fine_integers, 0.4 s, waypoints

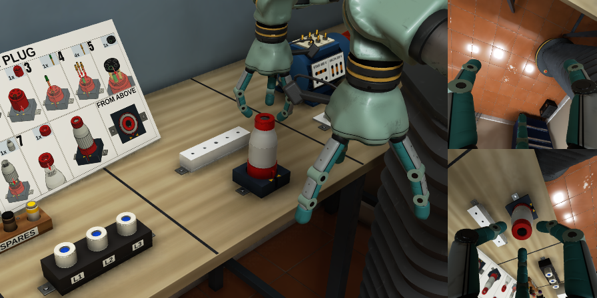R 443 -139 180, 0 0 -100, 31 95 0, 58, tips 0 -38 146, 32 17 146, -32 18 146. L 402 316 305, 0 0 -100, 0 -100 0, 142, tips 0 82 147, 71 -41 147, -71 -41 147. Camera 613 891 729, -7 -85 -53, -100 7 2
44318,-13918,18047,4878,31011,-3,5834,0,-3844,14609,3224,1687,14634,-3170,1845,14643,40183,31601,30536,31400,1,-34,14210,0,8201,14656,7110,-4104,14652,-7109,-4104,14653

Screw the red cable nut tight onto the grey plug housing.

41441,-13080,24952,4867,31016,-5,7946,0,-4772,14653,4117,2387,14682,-4163,2385,14691,40181,31550,30552,31396,0,-28,14210,0,8202,14656,7110,-4104,14652,-7109,-4104,14653
